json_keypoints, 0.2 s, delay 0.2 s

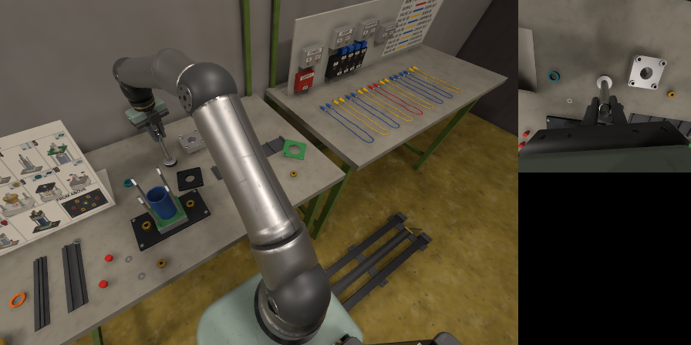R 679 94 148, 0 0 -100, 27 -96 0, 21. Base. Camera -2 110 679, 53 -33 -78, -53 -85 0
{"arm": {"points": [679.9, 94.4, 267.9, 673.9, 114.0, 147.9, 684.9, 74.6, 147.9]}, "base": [0.0, 0.0, 0.000]}

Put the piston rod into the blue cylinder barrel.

{"arm": {"points": [679.5, 94.2, 306.5, 676.6, 104.6, 186.5, 682.4, 83.9, 186.5]}, "base": [-0.1, 0.2, 0.000]}
